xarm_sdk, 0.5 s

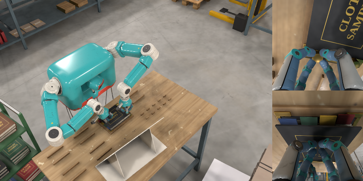R 310 -59 57, 1 41 -91, -72 64 28, 9, tips 0 -11 123, 12 0 123, 0 11 123, -12 0 123. L 351 67 56, 0 0 -100, -53 -85 0, 15, tips 0 15 122, 15 0 122, 0 -14 121, -14 0 121. Base. Camera 1316 -731 1494, -52 48 -71, 71 70 -4
right.set_servo_cartesian([310.2, -59.4, 56.7, 163.0, 17.5, -137.1])
right.set_gripper_position(63)
right.move_thumb(0.0, -11.5, 122.8)
right.move_index(11.8, 0.0, 123.1)
right.move_middle(0.0, 11.4, 123.1)
right.move_ring(-11.7, 0.0, 123.1)
left.set_servo_cartesian([350.9, 67.5, 55.8, 179.9, 0.3, -31.7])
left.set_gripper_position(104)
left.move_thumb(0.0, 14.5, 122.1)
left.move_index(14.6, 0.0, 121.8)
left.move_middle(0.0, -14.2, 121.3)
left.move_ring(-14.2, 0.0, 121.5)
base.move(0.0, 0.0, 0.0)

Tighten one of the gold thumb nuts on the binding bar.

right.set_servo_cartesian([310.5, -59.5, 51.9, 163.0, 17.3, -137.2])
right.set_gripper_position(107)
right.move_thumb(0.0, -18.1, 125.3)
right.move_index(17.1, 0.0, 125.7)
right.move_middle(0.0, 11.4, 123.7)
right.move_ring(-11.4, 0.0, 123.4)
left.set_servo_cartesian([351.1, 68.1, 55.9, 179.9, 0.3, -48.9])
left.set_gripper_position(3)
left.move_thumb(0.0, -7.3, 108.2)
left.move_index(-15.2, 0.0, 99.9)
left.move_middle(0.0, 13.2, 101.9)
left.move_ring(13.7, 0.0, 102.3)
